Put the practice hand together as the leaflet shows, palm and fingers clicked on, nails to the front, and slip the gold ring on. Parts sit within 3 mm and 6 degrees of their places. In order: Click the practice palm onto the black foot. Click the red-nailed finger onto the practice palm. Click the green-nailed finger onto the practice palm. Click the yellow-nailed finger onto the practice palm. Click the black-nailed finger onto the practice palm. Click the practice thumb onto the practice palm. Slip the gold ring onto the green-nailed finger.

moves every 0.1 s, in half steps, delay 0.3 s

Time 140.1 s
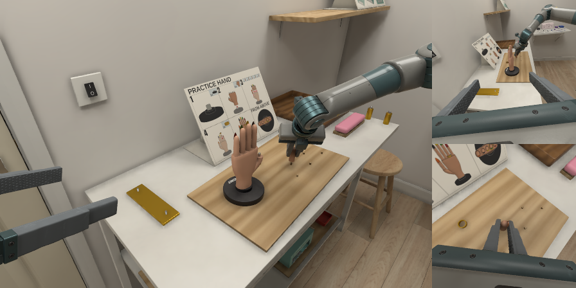C531 R564625442506583555599500489019e641543412 L448564325551536578584500445128e439603221

R486460493500450500500e557498485
R482458491502448502500e553502485
R483460489502448502500e553500483
R481460489500448502500
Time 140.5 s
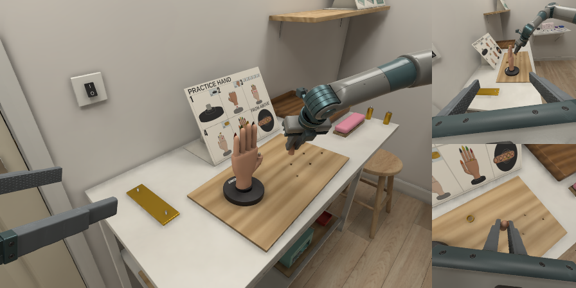C531 R562618441492583555599500515019e650542410 L448564325551536578584500445128e439603221

R481460489500450500500
R481462487500450500500
R481462487500450500500
R481462485500448502500
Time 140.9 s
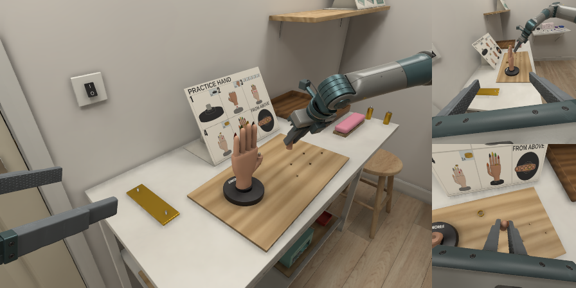C531 R559612440476583550590500543019e659542407 L448564325551536578584500445128e439603221

R481462485500448502500
R479462483500448502500
R479462483500450500500
R477464481502450500500e508492494
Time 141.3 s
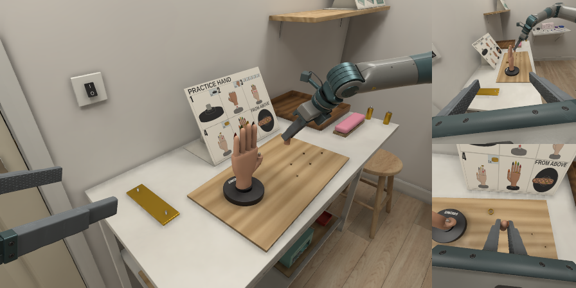C531 R555606438461583540572500570019e665544405 L448564325551536578584500445128e439603221

R475464479502450500500
R475468477500448500500
R475468475500448500500
R473472475500448502500
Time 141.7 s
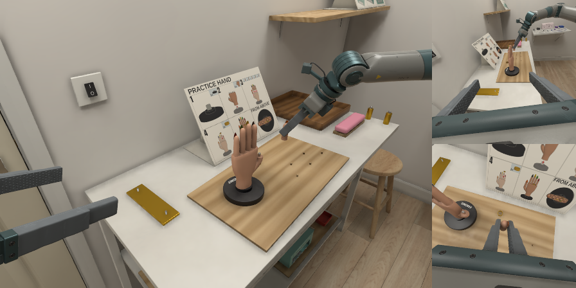C531 R551600435451583527549500587019e668543403 L448564325551536578584500445128e439603221

R473472473500450502500
R473476473500450500500
R471478471500448500500
R470482468500448500500
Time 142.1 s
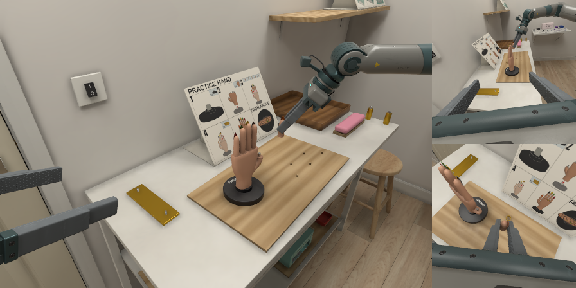C531 R546596431445583512521500598019e667543404 L448564325551536578584500445128e439603221

R470482468500448502500e459486514
R470486466500450500500
R472488467500450500500
R472494467500450500500
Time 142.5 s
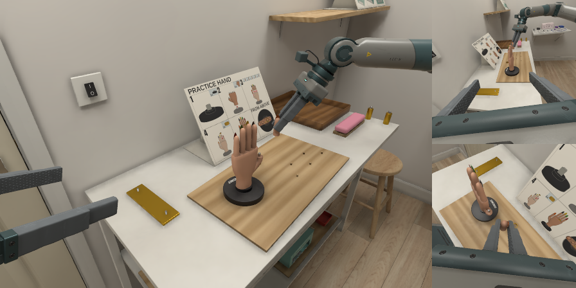C531 R542593427444583497495500600019e662541406 L448564325551536578584500445128e439603221

R472498469500448502500
R472504469500448502500
R474508469500452500500
R475516471500458500500
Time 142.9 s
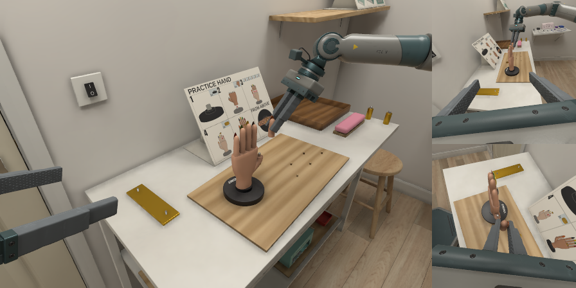C531 R536592421448583479463500593018e654540408 L448564325551536578584500445128e439603221

R475524473502468500500
R475532475
R477536477500490500500
R485526483
